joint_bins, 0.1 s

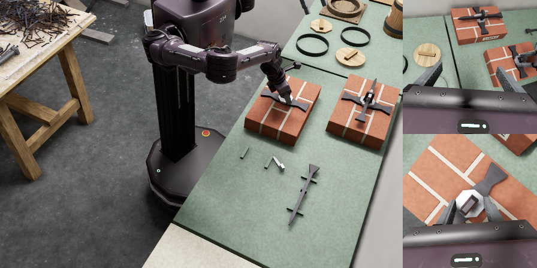R joints 107 3 -109 107 -49 -6 -47, 397 149 94, 21 37 -90, 87 -49 0, 55. L joints 94 142 -56 134 -73 33 -84, 278 467 307, 66 -11 -74, -6 -99 10, 110. Torso joints 694. Base. Camera 973 -944 1252, -45 47 -76, 72 69 0

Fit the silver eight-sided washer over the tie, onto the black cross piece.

128 128 128 127 128 128 128 190 128 128 128 128 128 128 128 255 128 128 128 128
